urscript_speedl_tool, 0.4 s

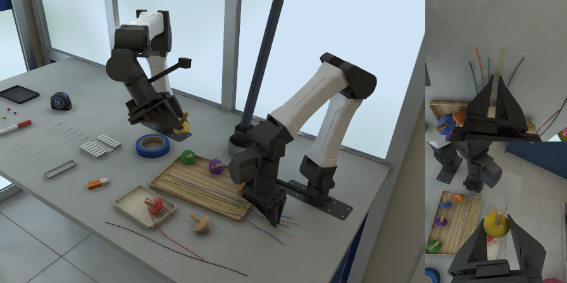R -63 475 815, 53 73 -43, -22 -38 -90, 46. L 179 730 755, 0 100 1, -60 1 -80, 12. Camera 750, 1 54 84, 100 -2 0

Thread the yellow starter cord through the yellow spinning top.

speedl(in_tool([0.000, 0.000, 0.000, 0.00, 0.00, 0.00]), a=5) # right
rq_move(114) # right
speedl(in_tool([-0.002, 0.002, 0.020, -0.01, -0.01, 0.00]), a=5) # left
rq_move(214) # left
